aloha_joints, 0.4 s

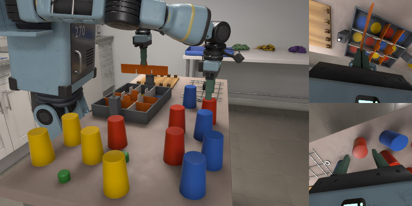R joints 97 16 -107 50 -79 76 -133, 600 -184 116, 0 0 -100, -25 -97 0, 67. L joints 110 21 -106 117 -85 74 -95, 328 46 177, -1 0 -100, -16 -99 0, 2. Torso joints 516. Base. Camera 483 -964 386, -10 92 -37, 99 10 -1
[1.914, 0.363, -1.858, 2.046, -1.483, 1.296, -1.657, 0.02, 1.689, 0.287, -1.873, 0.873, -1.382, 1.330, -2.323, 0.61, 0.516, 0.000, 0.000, 0.000]

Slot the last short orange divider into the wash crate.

[1.806, 0.291, -1.926, 2.006, -1.617, 1.234, -1.693, 0.00, 1.689, 0.288, -1.873, 0.874, -1.382, 1.329, -2.323, 0.61, 0.516, 0.000, 0.000, 0.000]
